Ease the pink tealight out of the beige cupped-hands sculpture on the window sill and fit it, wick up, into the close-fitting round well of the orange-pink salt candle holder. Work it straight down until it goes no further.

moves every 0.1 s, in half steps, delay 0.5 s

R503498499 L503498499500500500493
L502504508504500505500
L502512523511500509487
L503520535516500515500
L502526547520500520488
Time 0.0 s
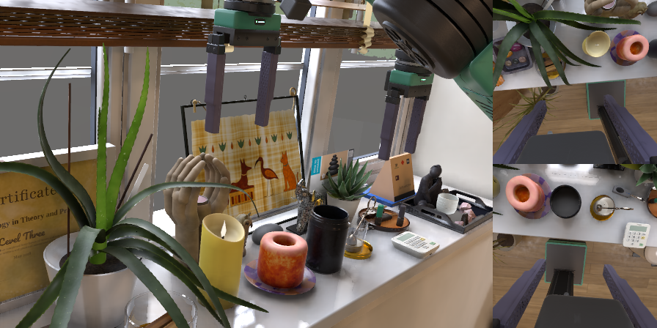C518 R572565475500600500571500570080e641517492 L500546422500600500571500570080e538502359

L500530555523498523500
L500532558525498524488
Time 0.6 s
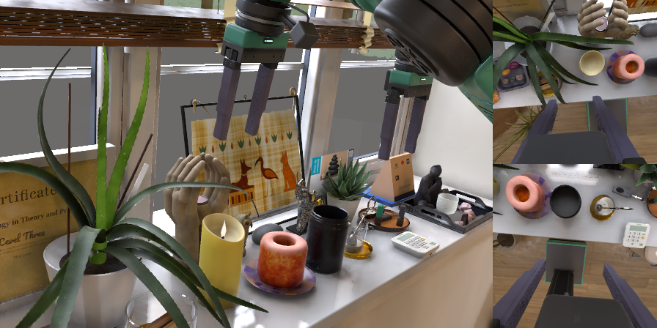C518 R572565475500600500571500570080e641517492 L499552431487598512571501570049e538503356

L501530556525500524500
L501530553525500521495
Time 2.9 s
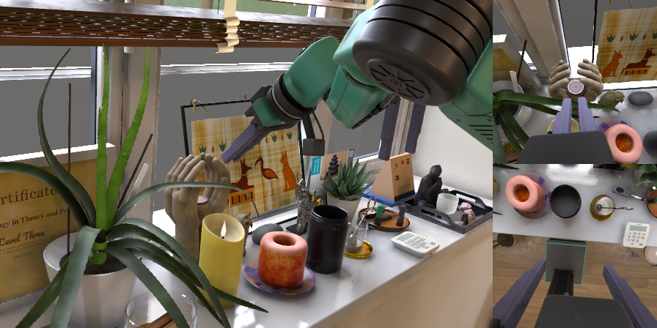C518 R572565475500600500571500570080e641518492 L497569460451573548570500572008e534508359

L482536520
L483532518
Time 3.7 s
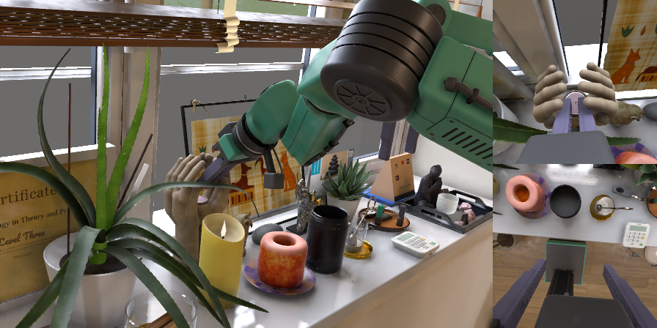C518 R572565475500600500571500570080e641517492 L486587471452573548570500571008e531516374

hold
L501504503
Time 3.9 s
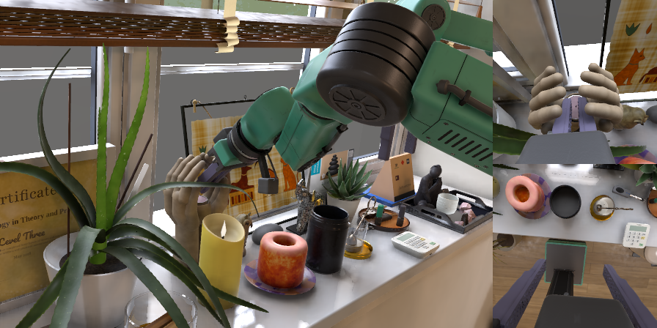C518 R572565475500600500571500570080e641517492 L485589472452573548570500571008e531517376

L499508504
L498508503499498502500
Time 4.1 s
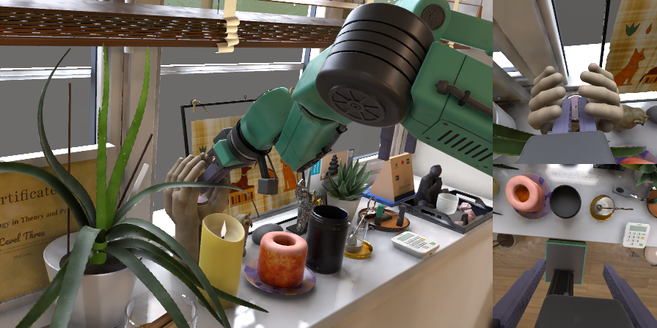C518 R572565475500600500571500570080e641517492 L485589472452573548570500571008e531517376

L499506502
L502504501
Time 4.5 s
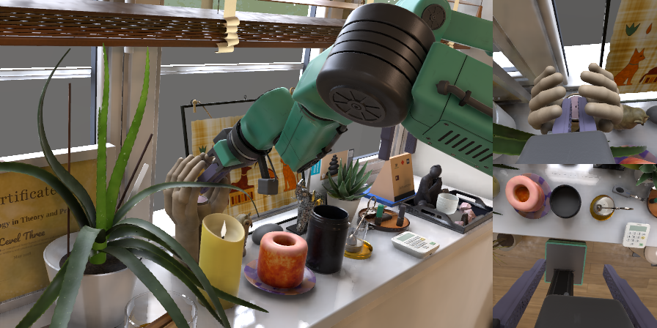C518 R572565475500600500571500570080e641517492 L485589472452573548570500571008e531517376

L501498498500500500492
hold
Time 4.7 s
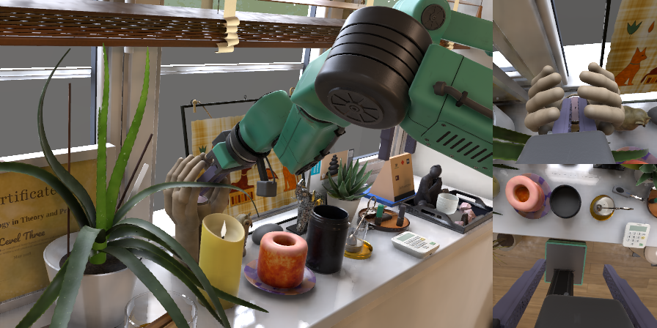C518 R572565475500600500571500570080e641517492 L484591473451573547570501572008e531518378

hold
hold
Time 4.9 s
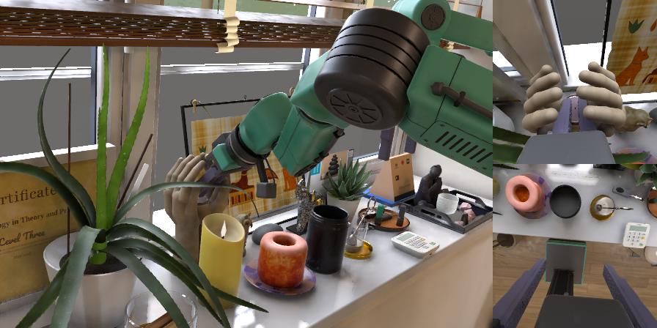C518 R572565475500600500571500570080e641517492 L484591473451573547570501572008e531518378

hold
hold
L502496497
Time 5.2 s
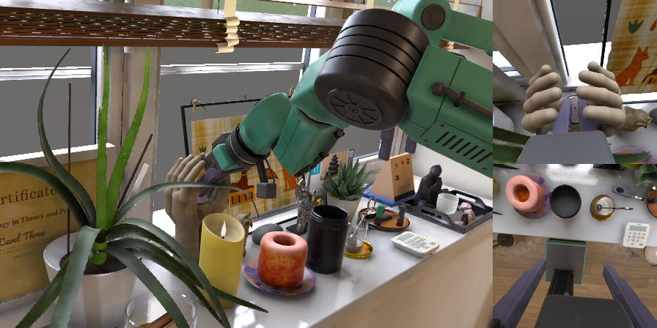C518 R572565475500600500571500570080e641517492 L484591473451573547570501572008e531518378

L502492497
L501488498
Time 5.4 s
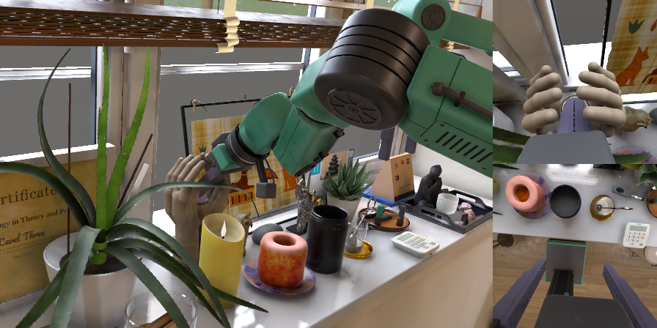C518 R572565475500600500571500570080e641517492 L484591473451573547570501572000e531518378

L503484499
L506480499502500501500
L507480497
hold
L504492498
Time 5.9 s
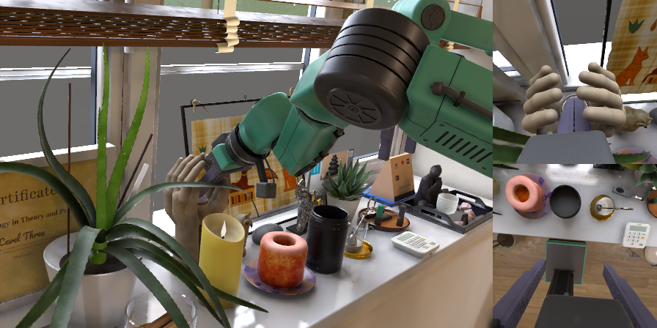C518 R572565475500600500571500570080e641518492 L484591473451574547570501572000e531518378

hold
hold
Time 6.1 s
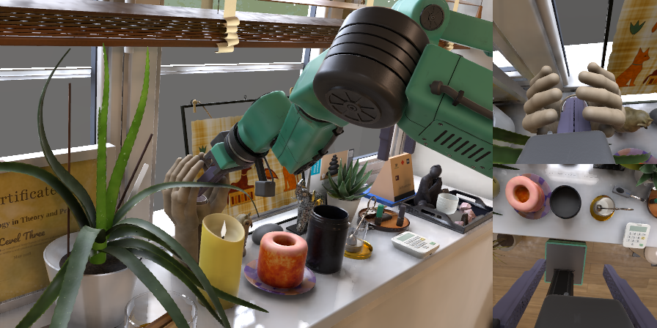C518 R571565475500600500571500570080e641517492 L484590473451574547570500572000e531517378

hold
hold
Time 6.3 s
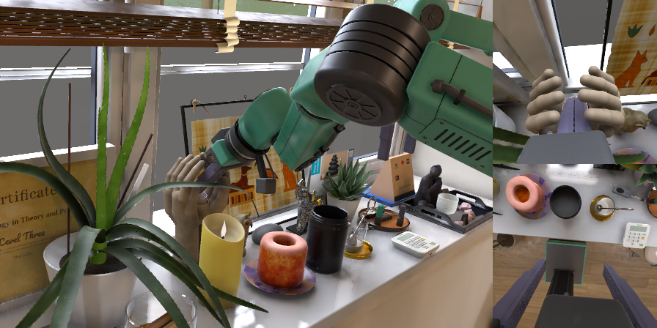C518 R572565475500600500571500570080e641517492 L484588473451573547570500572000e531516377

L512498489
L519498482
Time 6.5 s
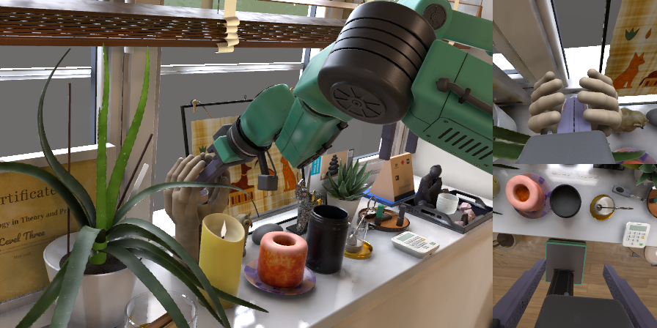C518 R572565475500600500571500570080e641517492 L485588473451573547570500572000e531516377

L523496477
L525496476
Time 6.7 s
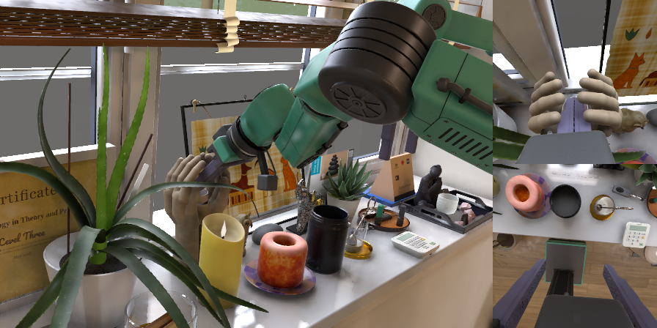C518 R572565475500600500571500570080e641518492 L484588473451573547570500572000e531517377

L523498477
L520500480
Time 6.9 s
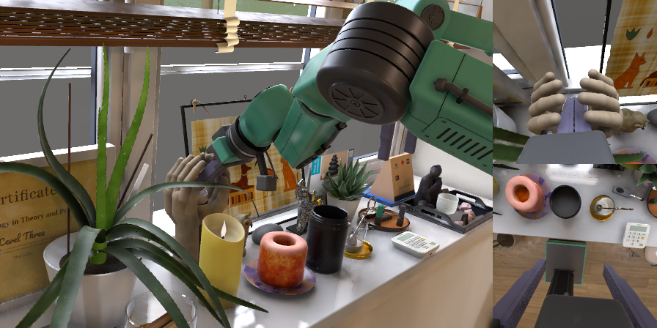C518 R572565475500600500571500570080e641517492 L485588473451573547570500572000e531516376

L514498485
L508494491
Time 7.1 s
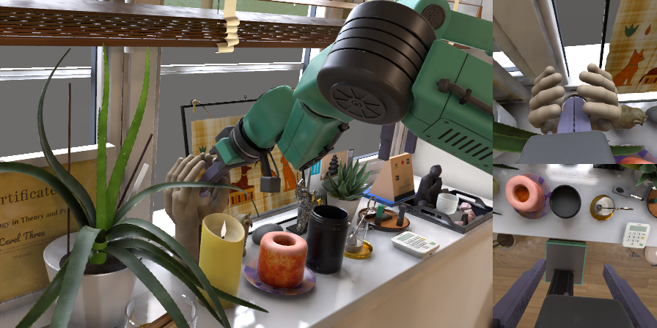C518 R572565475500600500571500570080e641517492 L487588471451573547570500572000e531516374

L505484496
L502472501
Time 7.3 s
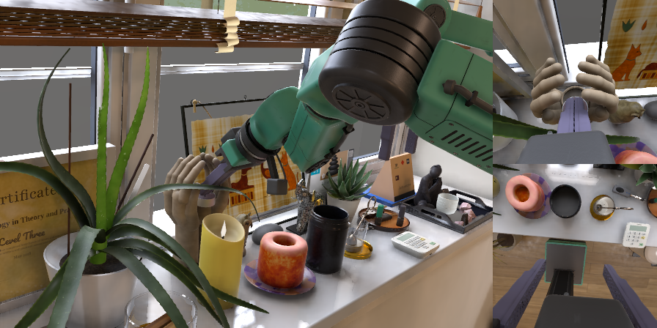C518 R572565475500600500571500570080e641517492 L489588469451573547570500572000e531516371

L499462504
L499460502e505490496
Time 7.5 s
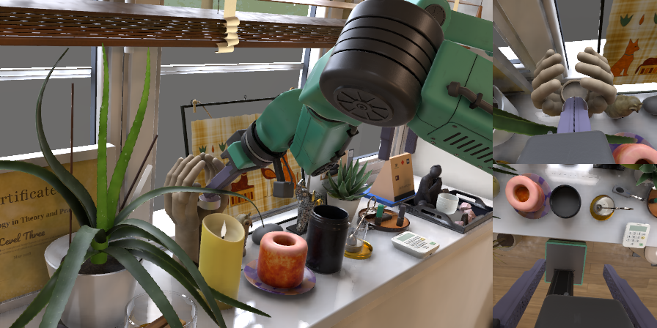C518 R572565475500600500571500570080e641518492 L491588467451573547570500572000e530516369

L505460496
L511462491
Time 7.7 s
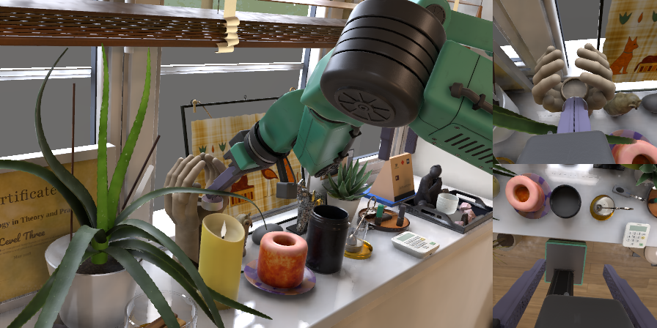C518 R572565475500600500571500570080e641518492 L492587466451573547570500572000e531515369

L513464487
L515468484500502500500
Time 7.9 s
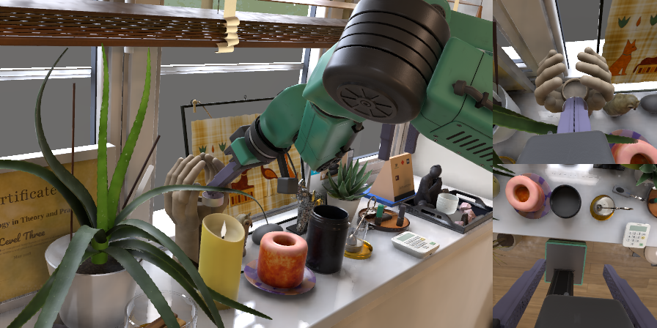C518 R572565475500600500571500570080e641517492 L491584467451573547570500572000e532513369

L522470481500510500500
L526474479500518500500
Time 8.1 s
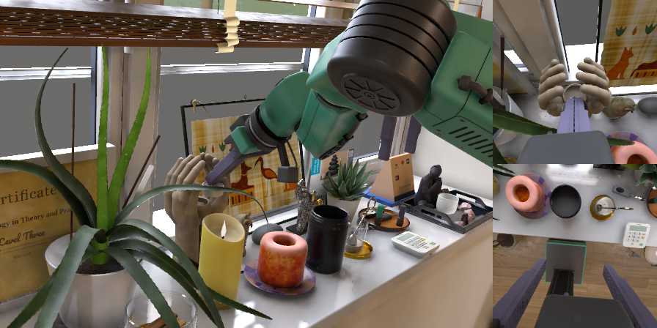C518 R572565475500600500571500570080e641518492 L491580467451573547570500572000e532512367

L531486482500528500500
L534496491499534502500
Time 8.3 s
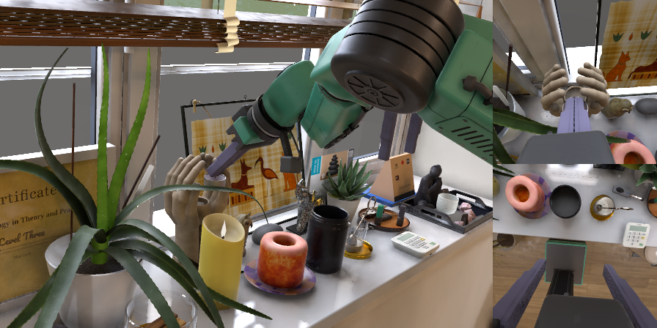C518 R572565475500600500571500570080e641518492 L492576466451573547570500572000e533510365

L535504501499536502500
L537508510500536500500
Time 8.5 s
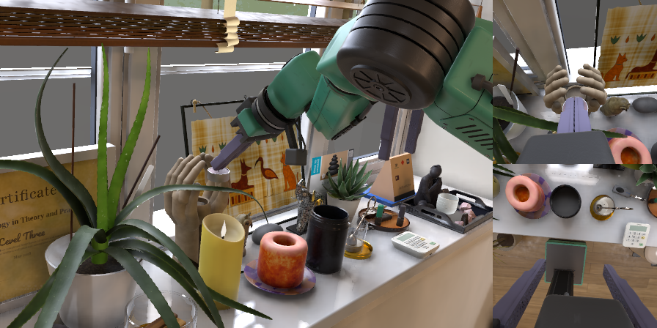C518 R572565475500600500571500570080e641518492 L494573464452573548571500571000e533510362

L542510516500536500500
L544512517499534502500
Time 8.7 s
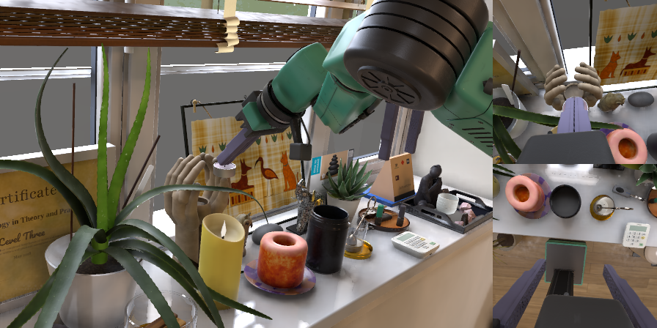C518 R572565475500600500571500570080e641518492 L496571462454573551575500567000e534510359

L545514515499536502500
L546518514500536500500
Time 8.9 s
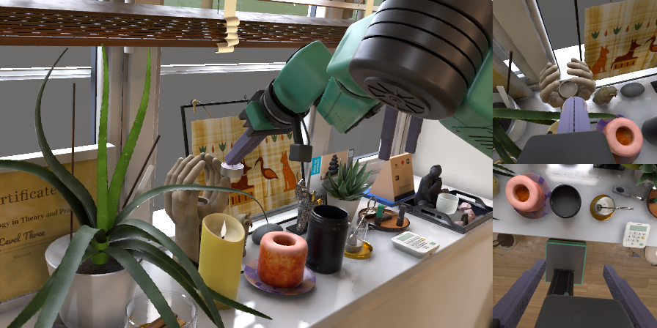C518 R572565475500600500571500570080e641518492 L501570461463573557585501553000e534511354

L549526513500536500500
L551536510499536502500
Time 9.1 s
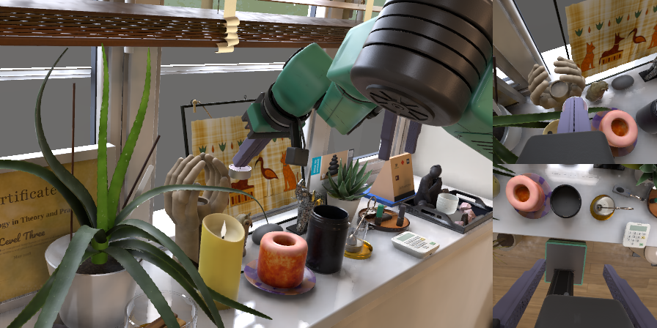C518 R572565475500600500571500570080e641518492 L503571462469573561590501544000e534511353

L554550509499536502500
L554564509499534502500
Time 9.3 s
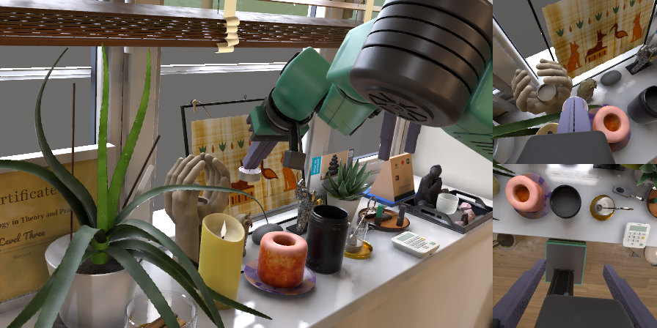C518 R572565475500600500571500570080e641518492 L509573465479573565596502529000e534512354

L543570507500526500500
L528568504500518500500
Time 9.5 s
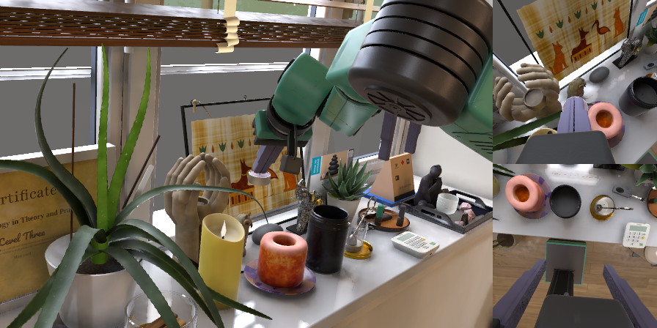C518 R572565475500600500571500570080e641518492 L514576466488573567599502516000e533512355

L514556500
L508542498
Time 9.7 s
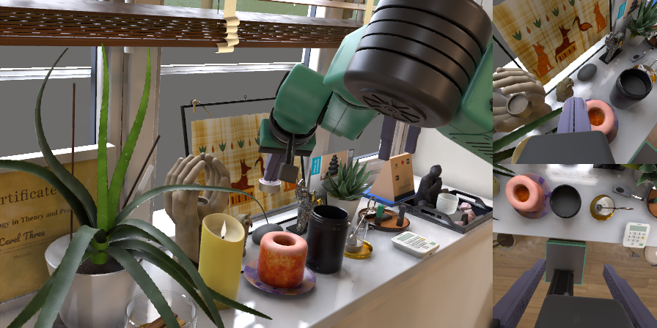C518 R572565475500600500571500570080e641518492 L519580468497574568600503502000e532514357

L504520498
hold
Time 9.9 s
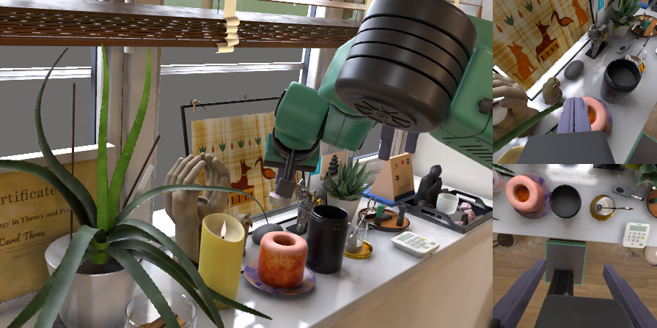C518 R572565475500600500571500570080e641518492 L525588469505574567599503490000e531516360

hold
L504500498500502500500
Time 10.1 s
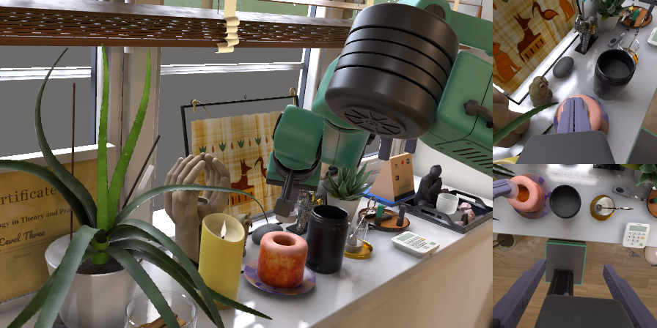C518 R572565475500600500571500570080e641518492 L527595470509574567599503484000e530518363

L503500499
hold
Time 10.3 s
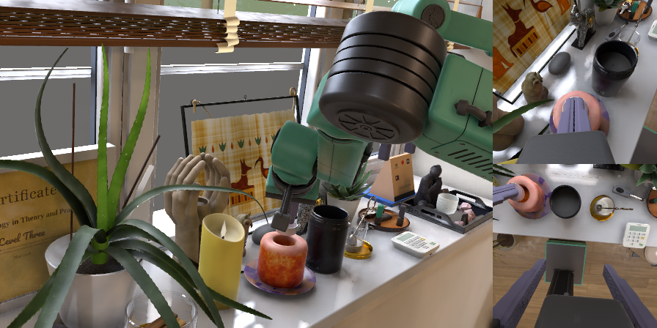C518 R572565475500600500571500570080e641518492 L527600470509574567599503484000e529519364

hold
hold
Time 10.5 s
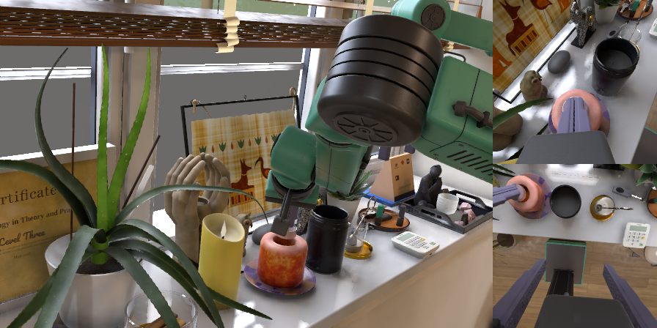C518 R572565475500600500571500570080e641518492 L527600470509574567599503484000e529519364

L504502498
L503508499
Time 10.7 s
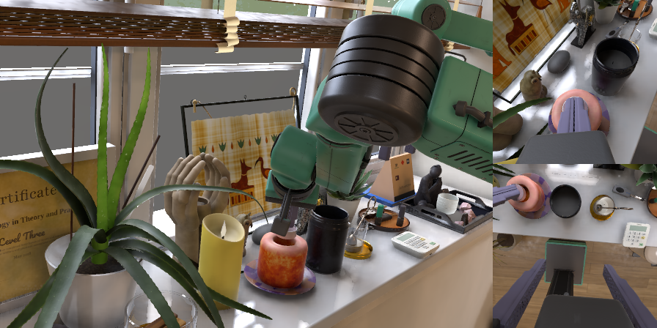C518 R572565475500600500571500570080e641518492 L527600469509574567599503483000e529519364

L502510501
L503510499
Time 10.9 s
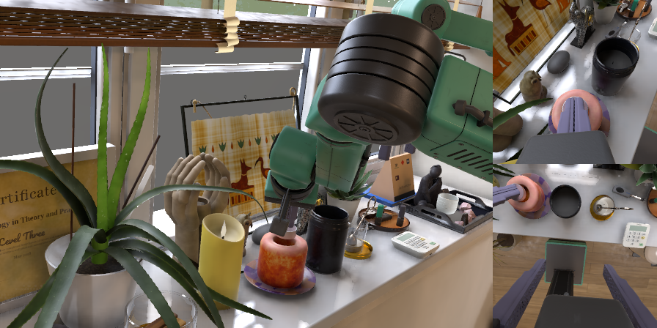C518 R572565475500600500571500570080e641518492 L527600470509574567599503483000e529519364

L504510498
L503510499
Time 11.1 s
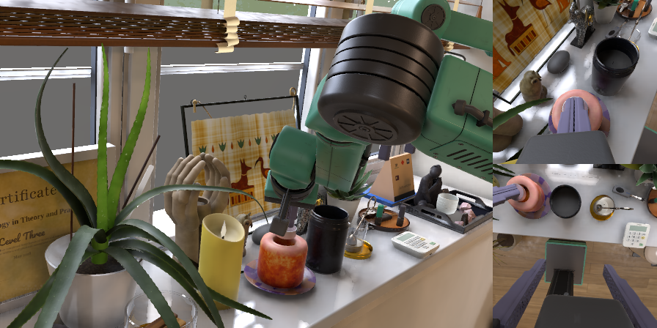C518 R572565475500600500571500570080e641518492 L527600470509574567599503483000e529519364

L503508499
L502510497
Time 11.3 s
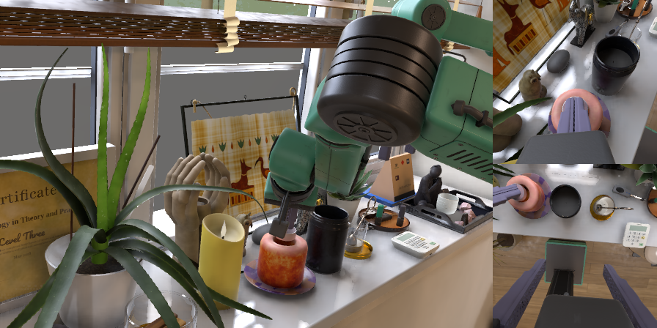C518 R572565475500600500571500570080e641518492 L527601470509574567599503483000e529519365

L502512497
L501514498
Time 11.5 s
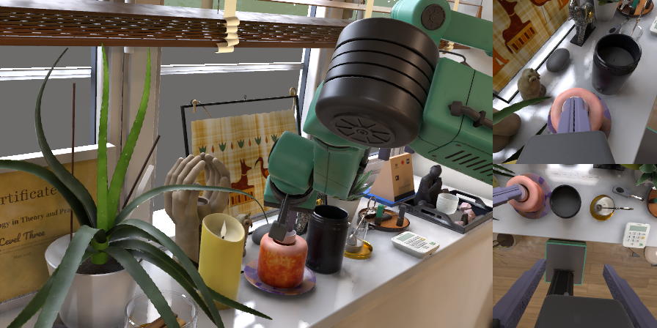C518 R572565475500600500571500570080e641518492 L527602470509574567599503483000e529520365

L499516497
L499518497
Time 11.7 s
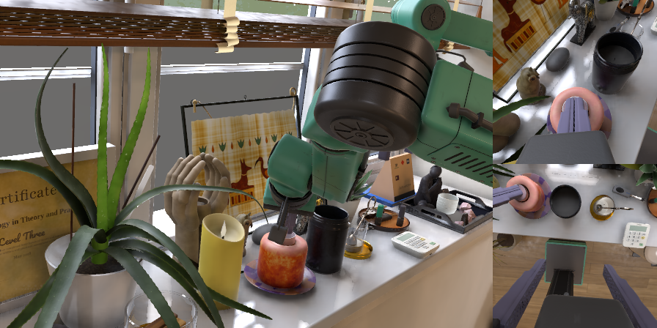C518 R572565475500600500571500570080e641518492 L527603470509574567599503483000e529521366

L499518497
L499518497
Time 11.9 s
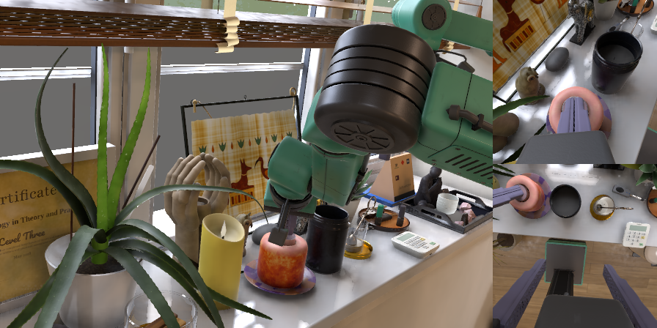C518 R572565475500600500571500570080e641518492 L527604470509573567599503483000e528522365

L501516498
L501516498e497510508
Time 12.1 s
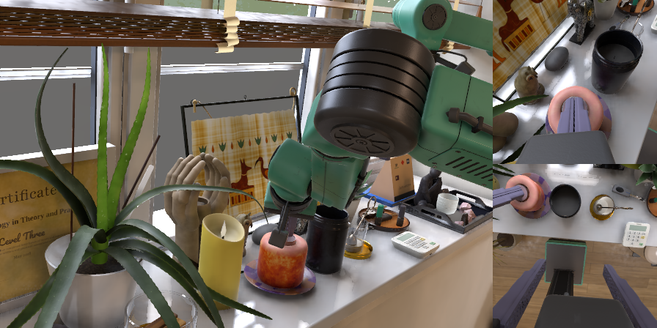C518 R572565475500600500571500570080e641518492 L527605470509573567599503483000e528522365

L499516497e499504509
Le500500507
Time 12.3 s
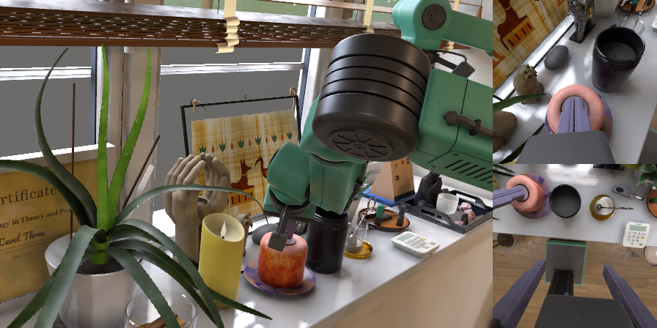C518 R572565475500600500571500570080e641518492 L527606470509573567599503483000e528524366

L502514497497498501500
hold
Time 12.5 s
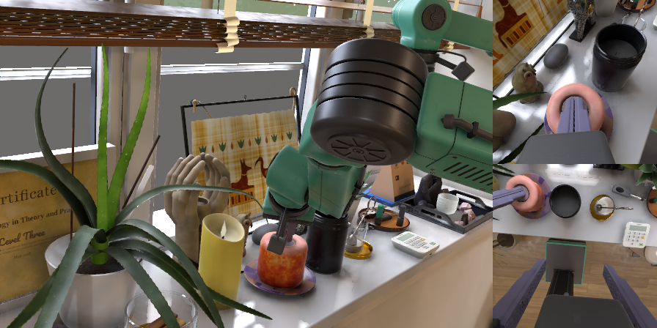C518 R572565475500600500571500570080e641518492 L527607470509573567599503483000e528525366

hold
L500500500500500500500
